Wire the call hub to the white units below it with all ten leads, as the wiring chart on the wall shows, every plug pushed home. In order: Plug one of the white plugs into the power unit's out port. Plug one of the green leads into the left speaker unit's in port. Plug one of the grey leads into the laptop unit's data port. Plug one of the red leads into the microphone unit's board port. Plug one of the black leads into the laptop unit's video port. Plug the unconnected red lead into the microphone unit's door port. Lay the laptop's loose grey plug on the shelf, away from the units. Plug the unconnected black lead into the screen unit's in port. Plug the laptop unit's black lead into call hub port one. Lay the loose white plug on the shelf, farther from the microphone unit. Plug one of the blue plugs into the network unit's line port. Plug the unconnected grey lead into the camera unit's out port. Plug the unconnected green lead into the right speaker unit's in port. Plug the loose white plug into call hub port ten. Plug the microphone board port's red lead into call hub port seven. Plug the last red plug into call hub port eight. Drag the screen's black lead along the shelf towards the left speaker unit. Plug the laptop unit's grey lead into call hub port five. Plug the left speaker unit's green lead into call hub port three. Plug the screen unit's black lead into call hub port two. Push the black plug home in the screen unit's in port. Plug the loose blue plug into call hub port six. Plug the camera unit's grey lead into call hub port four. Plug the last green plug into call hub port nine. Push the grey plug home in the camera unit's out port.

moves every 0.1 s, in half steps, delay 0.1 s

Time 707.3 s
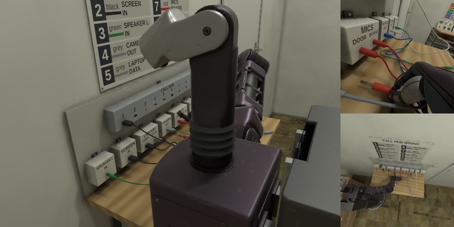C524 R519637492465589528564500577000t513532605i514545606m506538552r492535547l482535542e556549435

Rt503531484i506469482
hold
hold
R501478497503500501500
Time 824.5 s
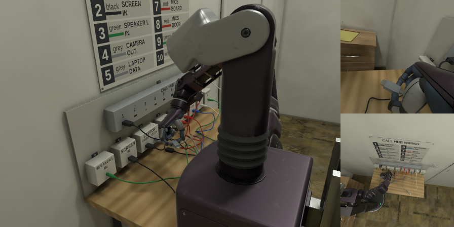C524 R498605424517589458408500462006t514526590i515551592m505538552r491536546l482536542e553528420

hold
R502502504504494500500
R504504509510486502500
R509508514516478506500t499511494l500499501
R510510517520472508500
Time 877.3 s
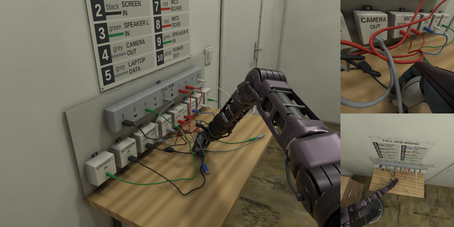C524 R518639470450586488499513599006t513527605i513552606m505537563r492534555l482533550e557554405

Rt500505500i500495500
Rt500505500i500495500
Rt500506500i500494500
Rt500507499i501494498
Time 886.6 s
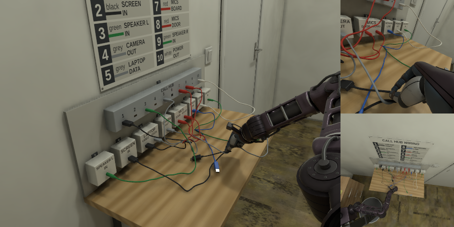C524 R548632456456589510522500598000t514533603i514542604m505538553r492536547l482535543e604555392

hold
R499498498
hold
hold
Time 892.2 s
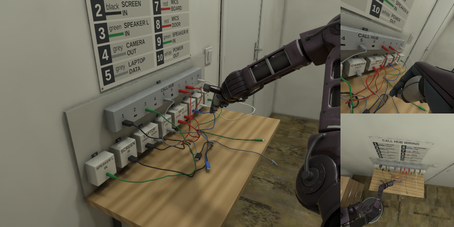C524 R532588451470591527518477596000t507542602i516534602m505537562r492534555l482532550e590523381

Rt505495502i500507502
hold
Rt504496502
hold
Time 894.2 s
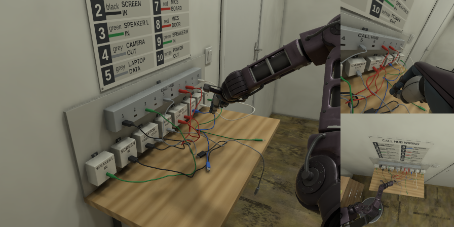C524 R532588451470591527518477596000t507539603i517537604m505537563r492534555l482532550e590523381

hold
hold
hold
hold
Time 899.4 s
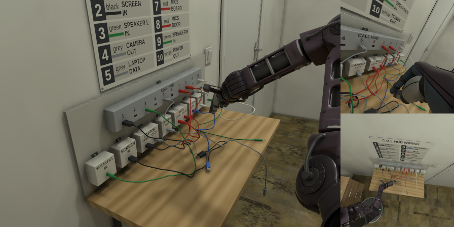C524 R532588451470591527518477596000t507539603i517539604m505537563r492534555l482532550e590523381

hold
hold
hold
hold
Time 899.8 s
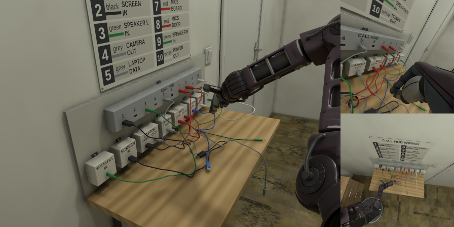C524 R532588451470591527518477596000t507539603i517539604m505537563r492534555l482532550e590523381

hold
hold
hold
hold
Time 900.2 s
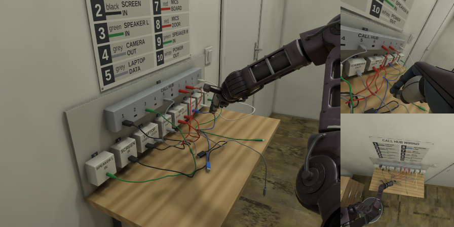C524 R532588451470591527518477596000t507539603i517539604m505537563r492534555l482532550e590523381

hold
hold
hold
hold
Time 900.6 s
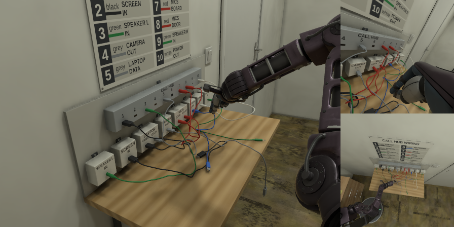C524 R532588451470591527518477596000t507539603i517539604m505537563r492534555l482532550e590523381

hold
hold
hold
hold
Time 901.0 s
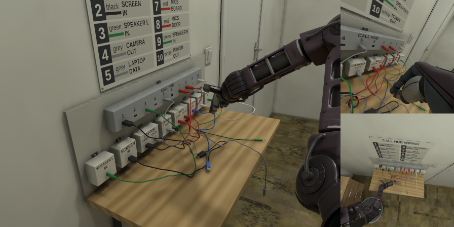C524 R532588451470591527518477596000t507539603i517539604m505537563r492534555l482532550e590523381

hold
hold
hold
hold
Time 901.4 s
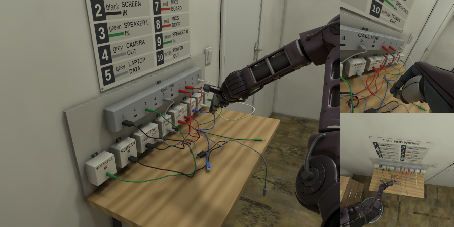C524 R532588451470591527518477596000t507539603i517539604m505537563r492534555l482532550e590523381

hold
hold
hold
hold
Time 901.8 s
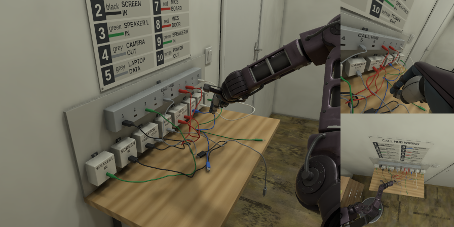C524 R532588451470591527518477596000t507539603i517539604m505537563r492534555l482532550e590523381

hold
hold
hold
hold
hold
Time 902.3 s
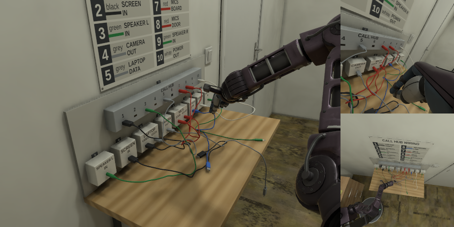C524 R532588451470591527518477596000t508539603i517539604m505537563r492534555l482532550e590523381

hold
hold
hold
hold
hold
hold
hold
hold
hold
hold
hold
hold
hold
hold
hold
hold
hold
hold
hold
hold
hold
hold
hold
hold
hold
Rt503498501
hold
hold
hold
hold
hold
Rt502498501
hold
hold
hold
hold
hold
hold
hold
hold
hold
hold
hold
hold
hold
hold
hold
Ri501503501
hold
hold
hold
hold
hold
hold
Ri500503501
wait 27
Ri499502501
hold
Rt503500501i500501501
Rt503503500i502498500m500500498r500500499l500501499
Rt502500500i501501500
Rt500487503i499515504m500500499
Rt499472504i498534504m500500501
Rt501460501i498543499r500500501l500500501
Rt504468498i499529497
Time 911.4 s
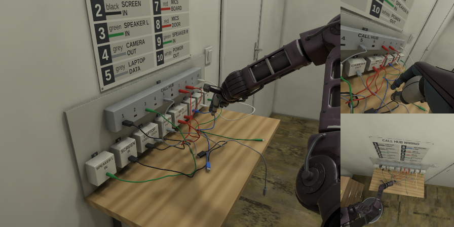C524 R532588451470591527518477596007t508527606i517555608m505537561r492534554l482533549e590523381

Rt503475496i498519496
Rt502486497
hold
Ri499504499
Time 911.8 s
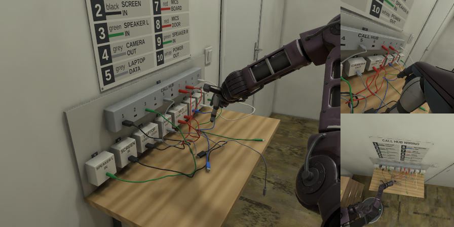C524 R532588451470591527518477596057t511491604i515585605m505537562r492534555l482533550e590523381

Rt501502501i499498501
R499510498497498499500t501509500i499490497e509514509
R499526498494492501500t501511496i498489495e520532519
R497538499492488502500t501511494i499488488e521536521
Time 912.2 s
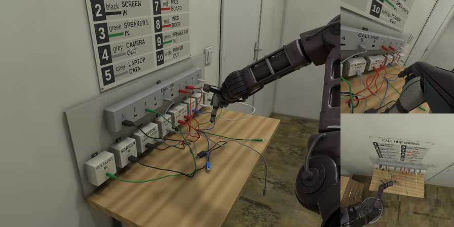C524 R532589451470592527517478596056t512492604i513583605m505537562r492534555l482533550e591523382

R497542499491486500500i500490489e511530519
R497542499491486500500i501490493e503522516
R497542499490486502500i501492497
R497542499490488502500t499496489i500496499
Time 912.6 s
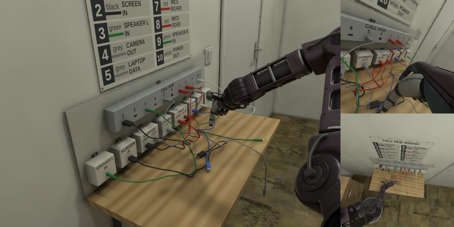C524 R532597451467593518509484598031t513509606i513567592m505537562r492534555l482533550e593529385

R497542499489488501500t499504488i500498500
R497542499491488500500t500510492i500499500
R497542499491486500500t500507497
R497542499492486502500t500503500i501493498m500500499r500500499l500500499
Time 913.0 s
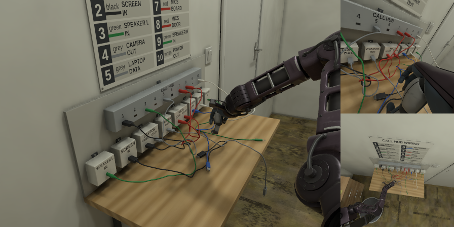C524 R531605451465593509501491600028t513509594i514563592m505537562r492534555l482533550e593533388

R497542499490486502500t501502499i500499500m500500501r500500501l500499500
R497542499492488502500t501505497i501496499m500499500r500500499
R498540501491490500500t500502498i499503501m500500501r500500501
R496542502493490499500
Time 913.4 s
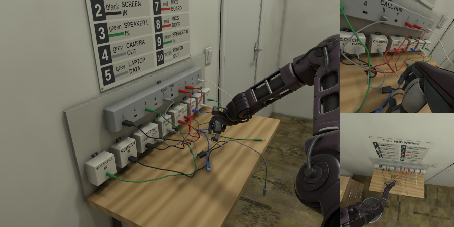C524 R531615451463593499490498599019t514516591i514559591m505537562r492534555l482533550e591536392

R496540502495488498500
R496542502496488500500
R497542504496490500500i500501500
R498542505496492500500
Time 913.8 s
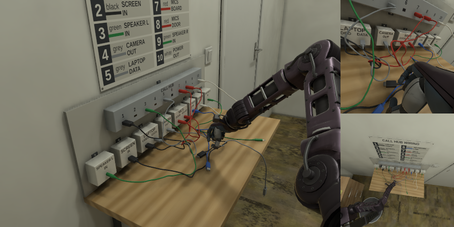C524 R531623452464593491482502598020t513517590i514561592m505537563r492534556l482532550e586539395

R498542505496490500500
R496540506497490499500
R494538512496492497500
R492530521497494499500
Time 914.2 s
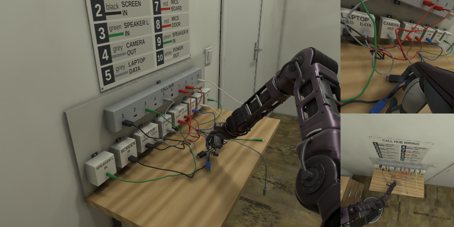C524 R531631453465593486476505597021t513516590i514562592m505537563r492534556l482532550e581544399

R490522529497496499500
R486512536
R487506537
R487502537
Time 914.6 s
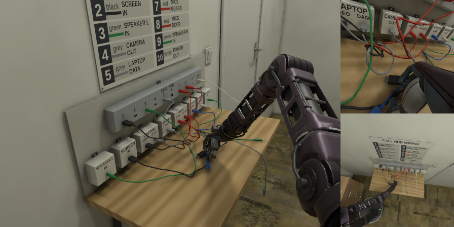C524 R529637458466593483472508596021t513516590i514562592m505537563r492534556l482532550e569547403

R489500536
R491500527
hold
hold
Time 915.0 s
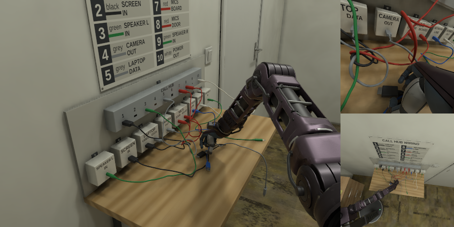C524 R527638466466593483473508596021t513516590i514562592m505537563r492534556l482532550e562551404

hold
hold
hold
R501498497
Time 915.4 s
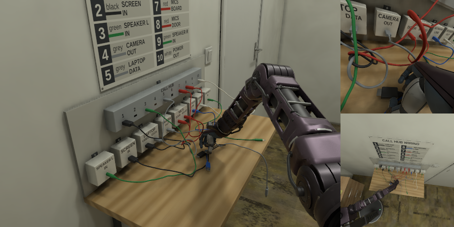C524 R526638467466593483473507596021t513516590i514562592m505537563r492534556l482532550e562551404

hold
hold
R499498498
hold
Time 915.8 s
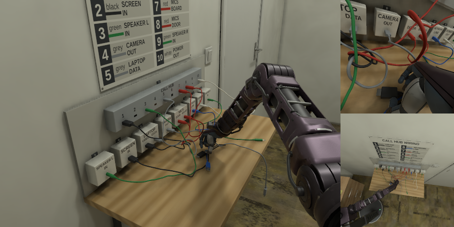C524 R527638467466593483473507596021t513516590i514562592m505537563r492534556l482532550e562551404

hold
hold
hold
hold
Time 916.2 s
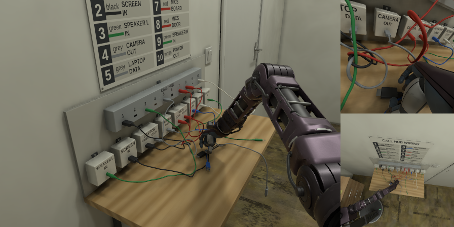C524 R526638467466593483473507596021t513516590i514562592m505537563r492534556l482532550e562551404

hold
hold
R499500498500498500500
R496504497500494500500
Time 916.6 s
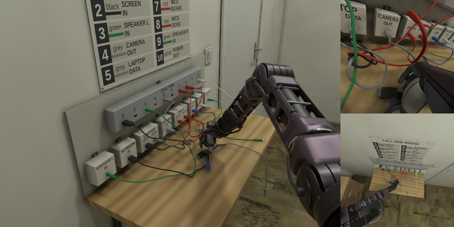C524 R526638467466593483473507596021t513516590i514562592m505537563r492534556l482532550e562551404

R495508498500490500500
R495510498500490500500
R495512498500492500500
R496512497501494502500
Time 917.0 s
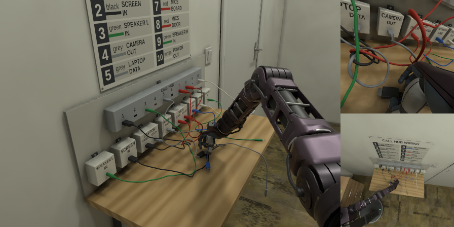C524 R526639467467593482468507594021t513516590i514562592m505537563r492534556l482532550e561553405

R497510499l501501500
R499510498
R499512498
hold
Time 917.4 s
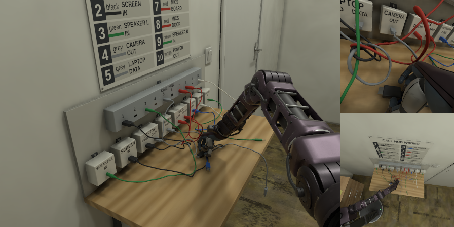C524 R525641467467592481465507593021t513516590i514562592m505537563r492534556l482533550e561556406

hold
R500500496
hold
Rl500499500
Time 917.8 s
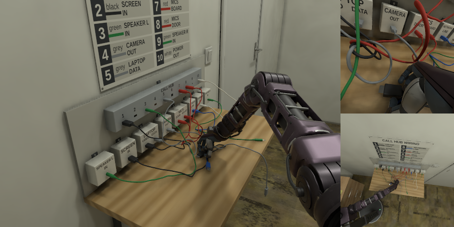C524 R525643467467592481465507593021t513516590i514562592m505537563r492534556l483533550e562557406

hold
Rl499499501
hold
Rl500501500
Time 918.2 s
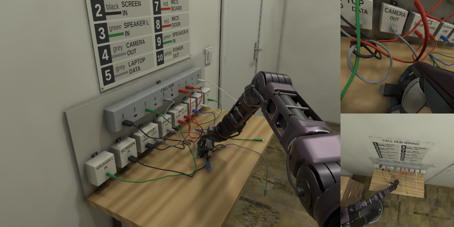C524 R525643467467592481465507594021t513516590i514562592m505537563r492534556l482532550e562557406

hold
hold
R499498498503500501500
R499500498505500502500
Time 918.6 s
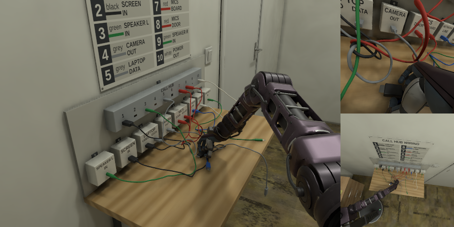C524 R525643467467592481465507593021t513516590i514562592m505537563r492534556l482533550e562557406

R501500497507500501500
R501500497507500501500
R501500497505500502500
R500500496l500499500
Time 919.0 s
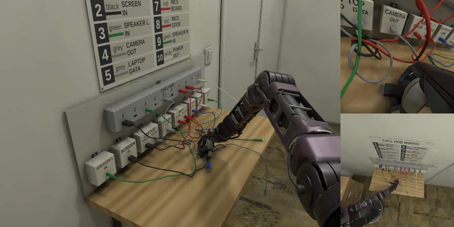C524 R525643467466593485465503594021t513516590i514562592m505537563r492534556l482533550e564557406

hold
hold
hold
Rt501500501l500501500
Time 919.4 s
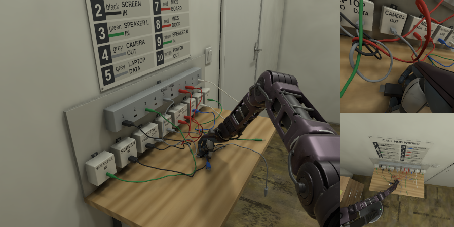C524 R525643467465593486465501594020t513517590i514562592m505537563r492534556l482532550e565557406

hold
Rt501502501i500497500
Rt501505500i501495500
Ri500495500
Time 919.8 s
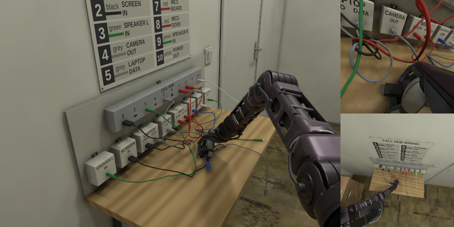C524 R525643467465593486465501594020t514517591i514561592m505537563r492534556l482533550e565557406

R499502498i501495500
Ri501495500
Rt500502500i501495500
Rt499500499i500498499
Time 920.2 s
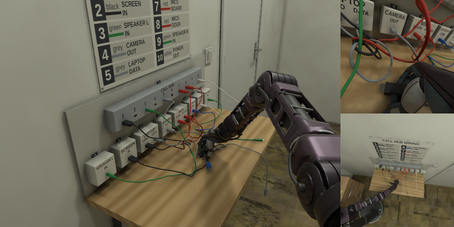C524 R525643467465593486465501594013t515521591i515556592m505537563r492534556l482533550e565557406

Rt500510496i501489495m500500498r500500498l500500499
Rt501519492i503483490m500500497l501500498
Rt502522489i504480487r500500497
Rt502522489i504480487m500500497l501500498
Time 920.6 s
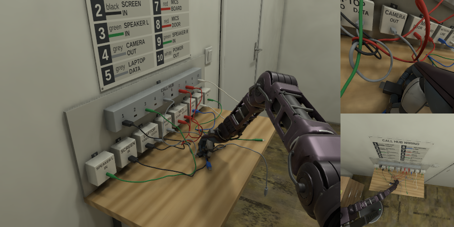C524 R525643467466593486465501594010t515523590i515552591m505537561r492534554l482533549e565557406

Rt502523488i504479486r500500498l500500498
Rt502523487i504478485m500500497r500500498l500500498
Rt502524486r500500498l500500498
Rt502525485i505477484m500500497r500500498
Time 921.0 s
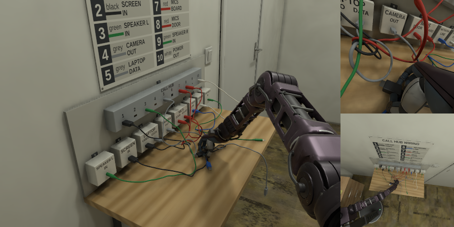C524 R525643467465593486465501594009t516524591i515553592m505537557r492534552l482533547e565557406

Rt502525484i505476483r500500498l500501498
Rm500500498r500500498
R500488496503500501500m500501498r500501498l500501498
R501472493503502501500
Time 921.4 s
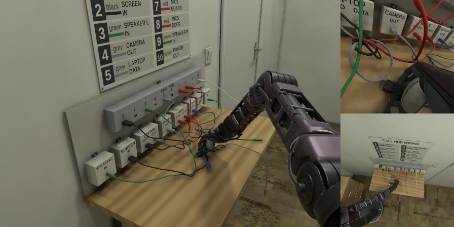C524 R525643467465593486465501594008t516524591i515553592m505537555r492534549l482534544e565557406

R502458486503508501500
R507452477503512501500
R508450470501516502500t502525484i506475482r499501499l500501500
R511452468500518500500
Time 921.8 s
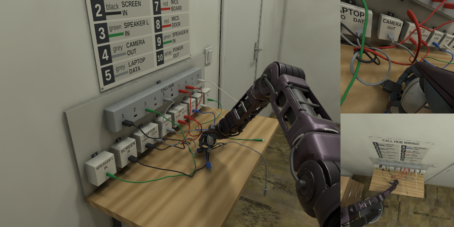C524 R526636465464593489470499595009t516524591i515553593m505538553r492535548l482534543e569550404

R510456469500518500500
R510464471500516500500
R508478479500510500500
R501490488
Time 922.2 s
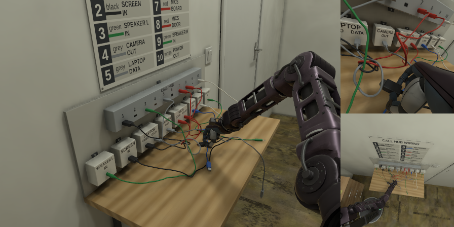C524 R528627460463593494482499598009t517524592i515553593m505538553r491535547l482535543e584546399

R497498495
hold
hold
hold
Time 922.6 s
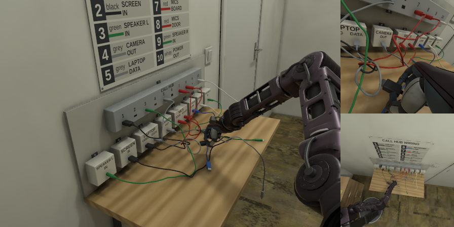C524 R529626459463593494483499599009t517524592i515553593m505538553r491535547l482535543e586546398

hold
R496500495
hold
hold
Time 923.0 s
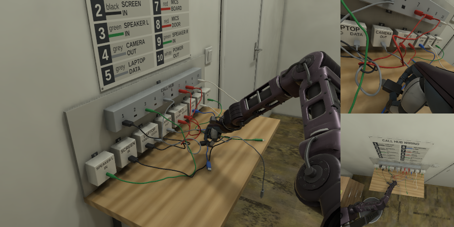C524 R529626459463593494483499599009t517524592i515553593m505538553r491535547l482535543e586546398

hold
hold
hold
hold
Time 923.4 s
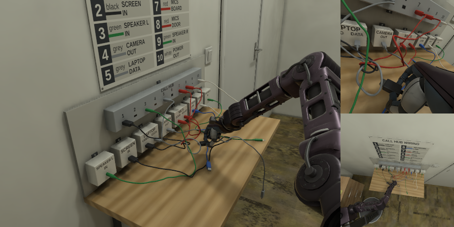C524 R528626459463593494483499599009t517524592i515553593m505538553r491535547l482535543e586546398

hold
hold
hold
hold
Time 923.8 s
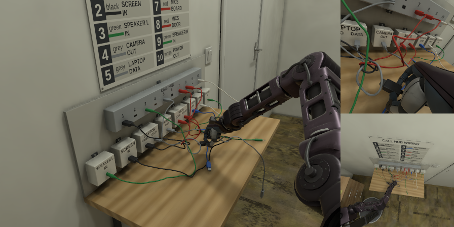C524 R528626459463593494483499599009t517524592i515553593m505538553r491535547l482535543e586546398

hold
hold
hold
hold
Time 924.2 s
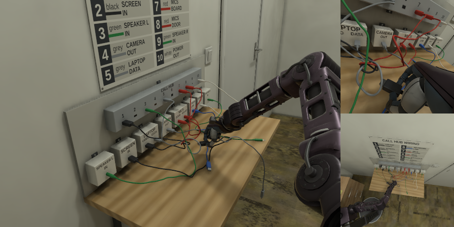C524 R528626459463593494483499599009t517524592i515553593m505538553r491535547l482535543e586546398

hold
R511492481497512499500
R521484466497524499500
R518472454500530500500
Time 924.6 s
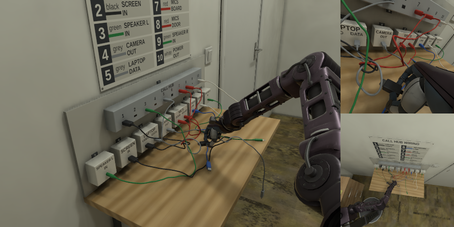C524 R528626458463593494484499599009t517524592i515553593m505538553r491535547l482535543e588546398

R504464452500532500500
R484460452499532498500
R470462456499530498500
R465462459500528500500
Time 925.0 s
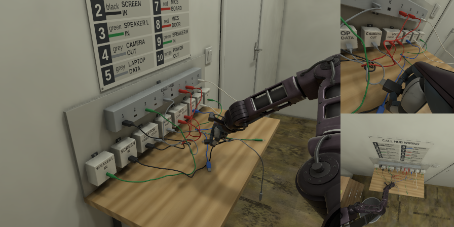C524 R531619449463593503508500600009t517524592i515553593m505538553r491535547l482535543e596546394

R463462460500526500500
R462460463500524500500
R460460466499522498500
R455460470500520500500e462494514
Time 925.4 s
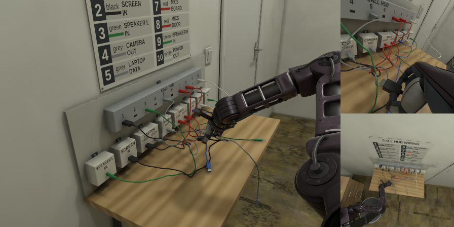C524 R524611442464593510527500596009t517524592i515553593m505538553r491535547l482535543e593545395

R451462472500518500500e450480511
R451462477500516500500e444472507
R449462482500514500500e439466502
R447462486500512500500e437466499
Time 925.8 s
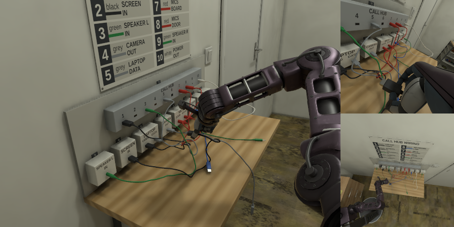C524 R515603437466593514539500592009t517524592i515553593m505538553r491535547l482535543e584541397

R447464487500510500500e437464494
R450466488500508500500e443466492
R457470489500508500500e448470489
R472482491e468484493
